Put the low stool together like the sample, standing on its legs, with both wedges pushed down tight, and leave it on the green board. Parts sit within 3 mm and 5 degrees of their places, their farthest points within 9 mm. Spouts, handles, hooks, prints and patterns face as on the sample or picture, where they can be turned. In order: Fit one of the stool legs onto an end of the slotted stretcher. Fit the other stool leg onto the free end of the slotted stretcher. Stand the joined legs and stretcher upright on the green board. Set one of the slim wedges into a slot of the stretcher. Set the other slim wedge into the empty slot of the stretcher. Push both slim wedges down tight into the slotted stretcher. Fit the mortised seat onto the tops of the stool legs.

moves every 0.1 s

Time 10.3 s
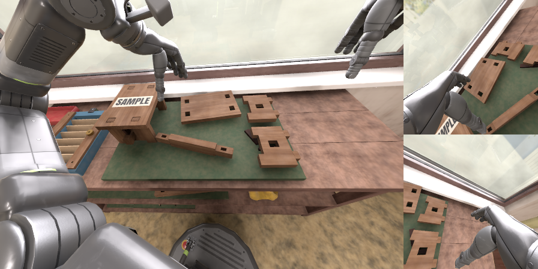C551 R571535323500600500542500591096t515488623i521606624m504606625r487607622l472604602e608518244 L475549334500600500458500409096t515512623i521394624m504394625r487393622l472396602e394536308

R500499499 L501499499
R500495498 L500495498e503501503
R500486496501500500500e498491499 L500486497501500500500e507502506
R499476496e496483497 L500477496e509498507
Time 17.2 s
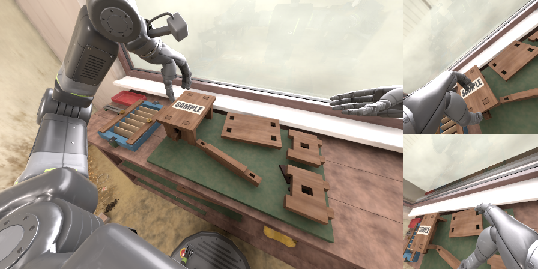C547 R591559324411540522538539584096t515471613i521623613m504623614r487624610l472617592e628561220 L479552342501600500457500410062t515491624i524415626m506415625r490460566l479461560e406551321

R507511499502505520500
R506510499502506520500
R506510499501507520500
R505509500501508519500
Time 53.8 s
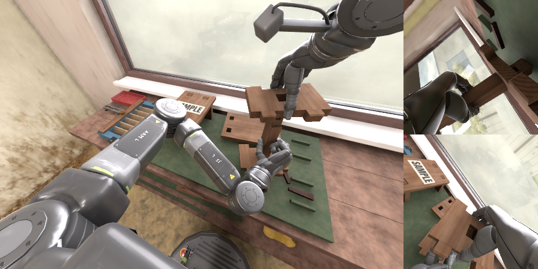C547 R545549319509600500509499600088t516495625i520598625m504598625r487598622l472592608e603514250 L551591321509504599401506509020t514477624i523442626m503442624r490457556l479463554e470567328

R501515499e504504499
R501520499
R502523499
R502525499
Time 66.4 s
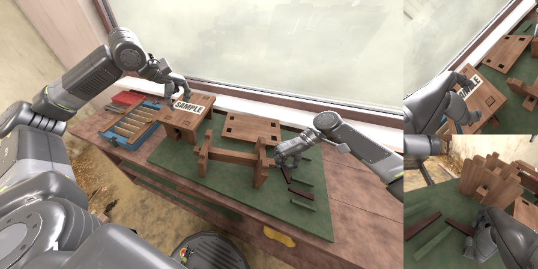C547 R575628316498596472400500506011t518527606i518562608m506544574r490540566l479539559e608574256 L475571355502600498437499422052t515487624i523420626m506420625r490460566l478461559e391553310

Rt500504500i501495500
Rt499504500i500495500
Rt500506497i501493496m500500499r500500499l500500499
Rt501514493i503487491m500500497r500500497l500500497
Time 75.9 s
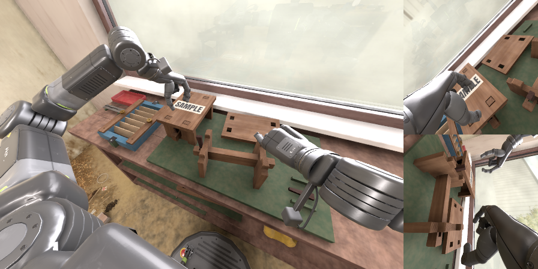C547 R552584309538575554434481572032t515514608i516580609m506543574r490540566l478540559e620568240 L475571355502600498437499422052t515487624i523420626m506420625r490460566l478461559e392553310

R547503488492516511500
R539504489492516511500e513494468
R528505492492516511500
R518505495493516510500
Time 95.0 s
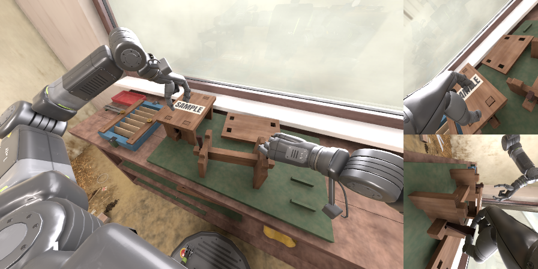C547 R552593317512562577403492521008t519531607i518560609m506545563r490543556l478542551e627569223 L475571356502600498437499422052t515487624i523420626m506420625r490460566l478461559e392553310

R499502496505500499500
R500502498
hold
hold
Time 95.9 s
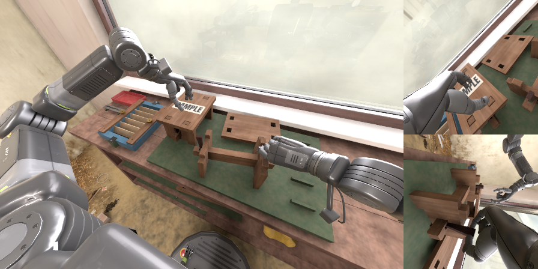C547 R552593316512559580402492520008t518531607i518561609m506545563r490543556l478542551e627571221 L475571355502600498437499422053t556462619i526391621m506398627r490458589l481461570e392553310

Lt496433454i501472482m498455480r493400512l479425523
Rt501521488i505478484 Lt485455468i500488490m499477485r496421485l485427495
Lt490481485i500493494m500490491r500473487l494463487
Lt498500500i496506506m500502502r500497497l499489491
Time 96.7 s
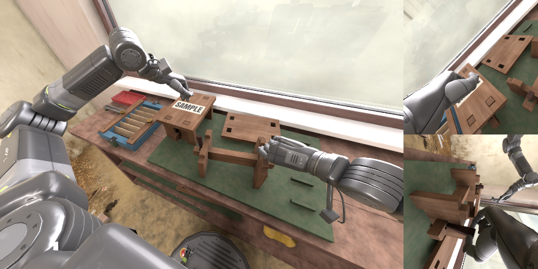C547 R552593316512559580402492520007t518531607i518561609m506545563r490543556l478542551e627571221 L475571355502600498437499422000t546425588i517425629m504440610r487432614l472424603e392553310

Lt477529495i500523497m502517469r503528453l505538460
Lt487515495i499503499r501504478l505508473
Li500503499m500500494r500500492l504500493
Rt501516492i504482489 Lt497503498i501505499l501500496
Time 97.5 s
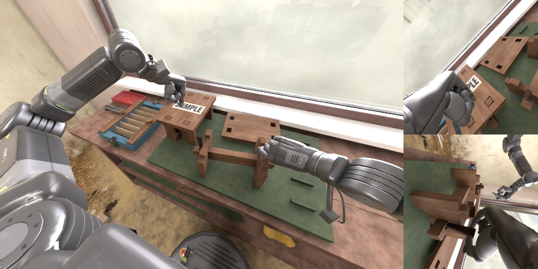C547 R552593316512559580402492520009t517530607i518561609m506545563r490543556l478542551e627571221 L475572355503600498435501424000t521456581i517452624m506456575r490460566l477462560e391553309

Rt501497500i500502499 L505501490502511496500
Rt500495500i499507499m500499502r500499501l500499501 L506501490502512496500
R500497498t499492501i499511499m500499505r500499502l500499504 L506501489502512495500
R500494497t499495500i499508499m500500506r500498506l500499503 L506501489502512495500
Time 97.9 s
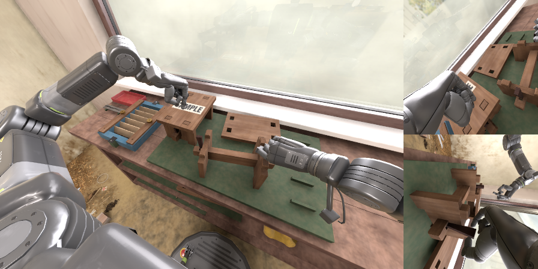C547 R552593316512559580402492521018t517524608i517569608m506545565r490542557l478541552e627571221 L478572351509600500423507437000t521456580i517453624m506456575r490460566l477462560e388554306

R500489495t499498499m500500506r500499504l501499506 L505501489502512496500
R500483493m500500505l501499504 L506501490501512496500
R499475492m500499505r500500502l501499504 L506501490501512495500
R499470492498500500500r500500502 L506501490502512495500
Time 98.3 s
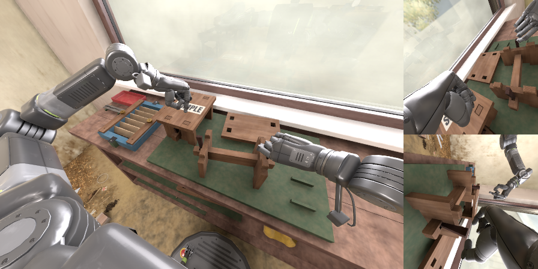C547 R552587313512559580402492521022t517521607i517573608m506544572r490541562l478539558e628568220 L480573347516599500414514452000t521456580i517453624m506456575r490460566l477462560e386555304

R500471495495499502500r500500502 L505501489502512496500
R502476497492498505500r500500502 L506501489502512496500
R503486500488497508500r500500502 L506501490501512496500
R504493502485497509500r500500502 L506501491501512495500
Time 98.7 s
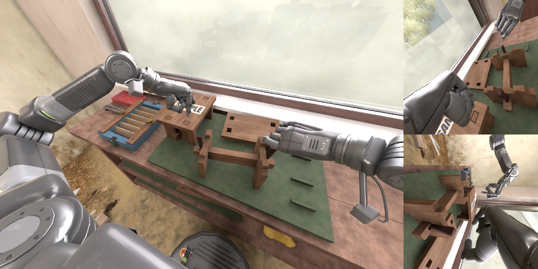C547 R552578312507568573403489519022t516521607i517573608m506544574r490541564l479539559e628561222 L483574343521598499408520467000t521456580i517453624m506456575r490460566l477462560e385555303

R504496503484496510500r500500502 L506501491502512495500
R504496502484496510500e498495508 L506501490502512496500
R504496502484497510500e498496509 L506501489502512496500
R504497502484497509500 L506501489502512496500
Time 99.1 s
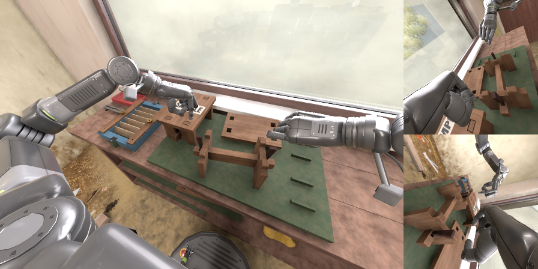C547 R553577313493583556404479518022t516521607i517573608m506544574r490540566l479539559e628558225 L486575339527596498405526484000t521456580i517453624m506456575r490460566l477462560e385556302

R503498503484496509500 L506501490502512496500
R504498503484496510500 L506501490501512495500
R504498503484496510500 L506501490501512495500
R504498502484496510500 L505501490502512496500
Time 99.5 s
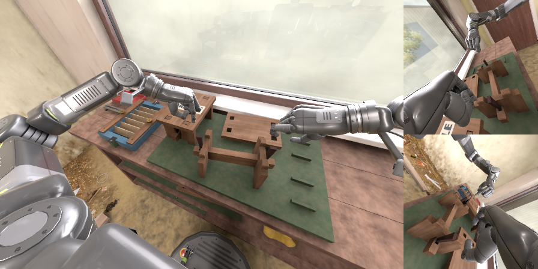C547 R554577313478591535406471519022t516521607i517573608m506544574r490540566l479539559e625560231 L488575335533594495406533501000t521456580i517453624m506456575r490460566l477462560e385558303

R504498502485497509500 L506501490502513496500
R504499502485497509500 L506502490501512496500
R503503502487497508500 L505506491501510496500
R502508501490497506500e495504509 L504509493501508497500e501501501
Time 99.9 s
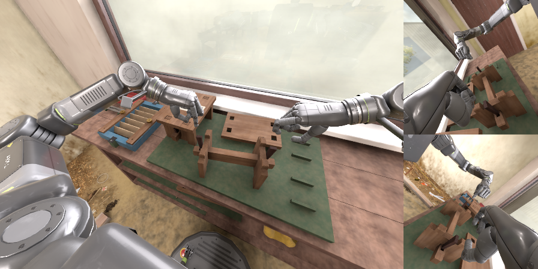C547 R555577314465593514410463521022t516521607i517573608m506544574r490540566l479539559e623562237 L490577332537593491409538517000t521456580i517453624m506456575r490460566l477462560e387560305

R501511500494499503500 L502511495
R501510499497500501500 L501510497501502500500
R501507499 L500507497
hold
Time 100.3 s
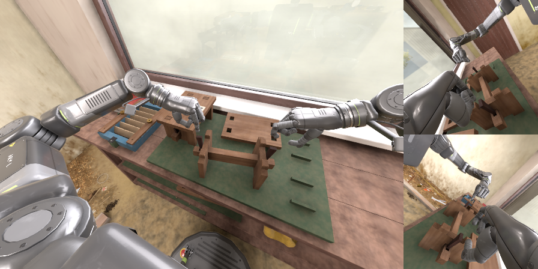C547 R555582314462592508411461522022t516521607i517573608m506544574r490540566l479539559e622564238 L491582330537592490410539522000t521456580i517453624m506456575r490460566l477462560e387561305

hold
hold
Rt504502501i499503502m500500502
Rt526515503i499518508m499499515r500499505l500500502
Rt544534496i501546505m498528546r498509534l500499513
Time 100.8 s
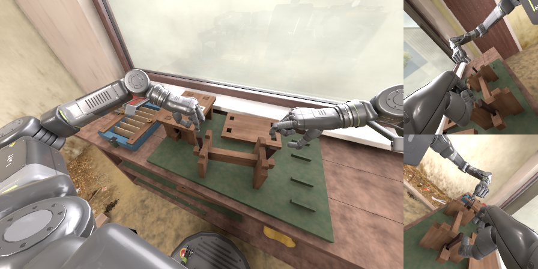C547 R555582314462592508410462522020t533529610i516584614m506542584r490539570l479539561e622564238 L491582330537592490410539522000t521456580i517453624m506456575r490460566l477462560e387560305

Rt545552482i505556495m498581544r494551553l493521540
Rt523560470i508549481m499602513r493594531l483564537
Rt496552469i509525484m500576485r494588501l481577513
Ri506510490r499550482l487558489
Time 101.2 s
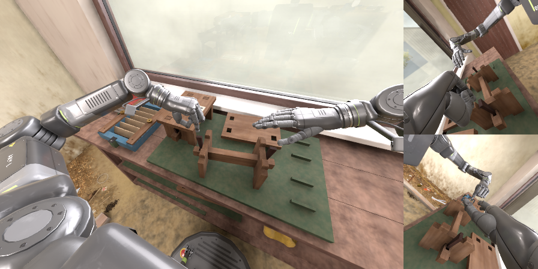C547 R555582314462592509410462522031t566597577i525641599m504645610r482632609l461606599e622564238 L491582330537592490410539522000t521456580i517453624m506456575r490460566l477462560e387560305

Rt489511494i502499501m500506495l497523488
Rt496494506i495478519m500478513r501494504l500505497
Rt495479513i491445530m500430514r502456516l503479512
Rt486466512i492418522m501404480r505414497l510441509
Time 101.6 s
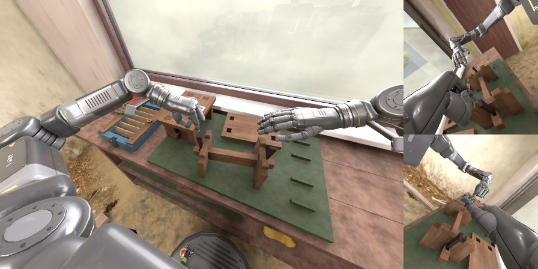C547 R555582314462592509410462522000t554589585i518605624m504597625r484609619l462605600e622564238 L491582330537592490410539522000t521456580i517453624m506456575r490460566l477462560e387560305

Rt473457503i496434508m502426454r506416459l516425478
Rt471462496i501464498m502468456r505451447l513447458
Rt479475493i501488498r502488465l509482464
Rt490490497i500496499m500499493l503499484
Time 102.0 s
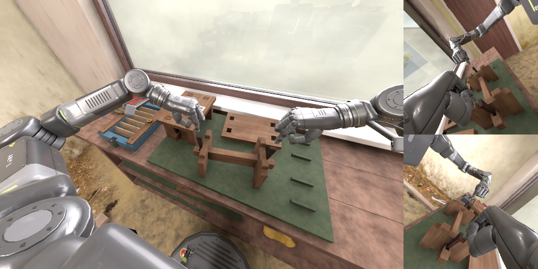C547 R555582314462592509410462522000t526549583i517554626m506544577r490540569l477539566e622564238 L491582330537592490410539522000t521456580i517453624m506456575r490460566l477462560e387560305

Rt496495497i500495499r500500497l501500494
R500501498i500495499r500500499 L500501499
R499505499 L500505500
R499510499 L500510500
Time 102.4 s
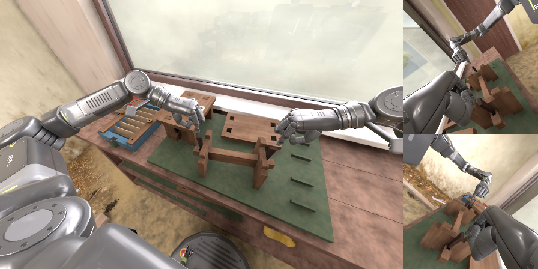C547 R555583314463592509410462522000t522544580i517547624m506544574r490540566l478539560e622565238 L491583331537592490410539522000t521456580i517453624m506456575r490460566l477462560e387561305

R499513499501499501500t499500500 L500513500500500499500
R499512499 L500513499
R500510499 L500511499
R500509499 L500509498
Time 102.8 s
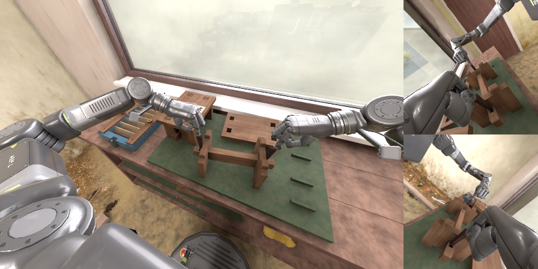C547 R555588315461592509411460521000t521544580i517547624m506544574r490540566l478539560e622568238 L491587331539592490411540521000t521456580i517451625m506456575r490460566l477462560e387562304

R500511498 L500512498i500502500
R500515499i500502501 L501515498i500502500
R500518500499500499500 L502518499
R499521501 L502521499
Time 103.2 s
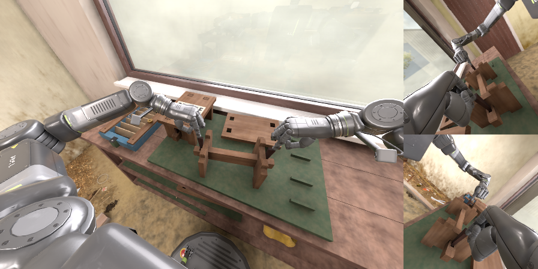C547 R555589315461591510411459521000t521544580i517549625m506544574r490540566l478539560e622569238 L491589332540591491411541521000t521456580i517451625m506456575r490460566l477462560e387563305

R499524501 L502524499i500503499
R499525502i500499500e500506499 L502525499
R499524502 L503524500
R499520502 L502521500i501503499
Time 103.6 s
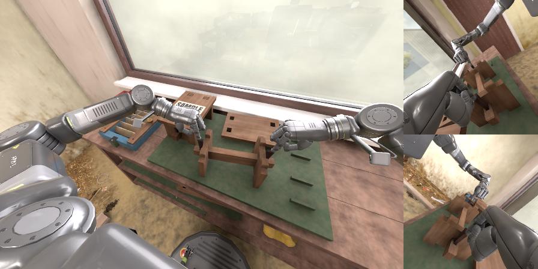C547 R555592315460591510411459521000t521544580i517548625m506544574r490540566l478539560e622570238 L491592332540591491411541521000t521456580i517452625m506456574r490460566l477462560e387563305

R499517501
Ri499501500
L502515499
Li500503499
R499515501i500501500
R499516501 L502517499i500503499
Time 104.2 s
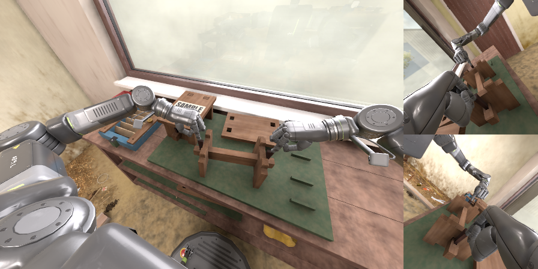C547 R555593315461591510411459521000t521544580i517547624m506544574r490540566l478539560e622570238 L491593331540591491411541521000t521456580i517452625m506456574r490460566l477462560e387563305

R499519501 L502519499
R499522501 L502522499
R499524501 L502523500
R499524501i499501500 L502524500
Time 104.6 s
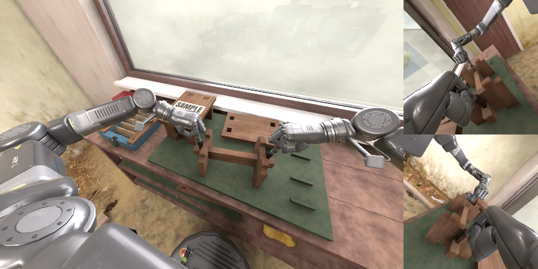C547 R555595315460591510411459521000t521544580i517546624m506544574r490540566l478539560e622571238 L492595332540591491411541521000t521456580i517453624m506456574r490460566l477462560e387564305

R500526501 L502525500
R500528501 L502524500
R500524501 L502522500
R499521501i499502500 L502520500
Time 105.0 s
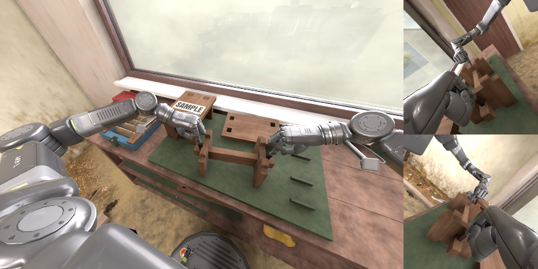C547 R555597315460591510411459521000t521544580i517547624m506544574r490540566l478539560e622573238 L492598332540591491411541521000t521456580i517453624m506456574r490460566l477462560e387565305

hold
Li500501500
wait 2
R500520501i499503500 Li500499500
R500521501 L502518499
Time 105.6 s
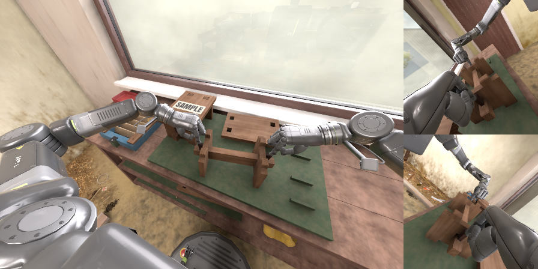C547 R555598315460591510411459521000t521544580i517547624m506544574r490540566l478539560e622573238 L492598332540591491411541521000t521456580i517453624m506456574r490460566l477462560e387565305

R499521501i499504501
R499521501i499504501 L501519500
Ri499505501 L501518500
hold
